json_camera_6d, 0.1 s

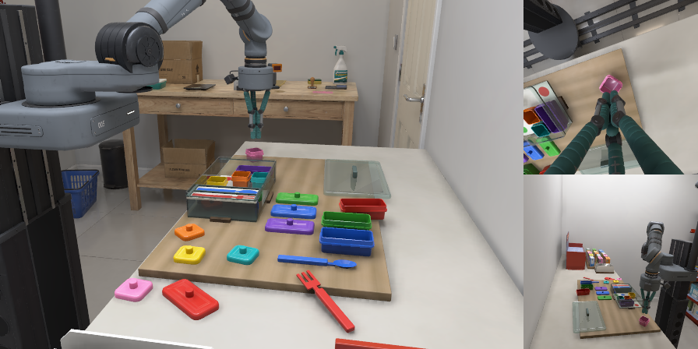R -19 -120 1304, -1 95 32, -24 -31 92, 2. Base. Camera 409, 0 -95 -33
{"arm": {"position": [-0.019, -0.120, 1.304], "rotation": [-0.970, 0.071, -0.233, -0.244, -0.308, 0.920], "gripper": 0.002}, "base": [0.000, 0.000, 0.000]}

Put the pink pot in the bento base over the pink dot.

{"arm": {"position": [-0.018, -0.126, 1.343], "rotation": [-0.948, 0.101, -0.302, -0.318, -0.307, 0.897], "gripper": 0.000}, "base": [0.000, 0.000, 0.000]}
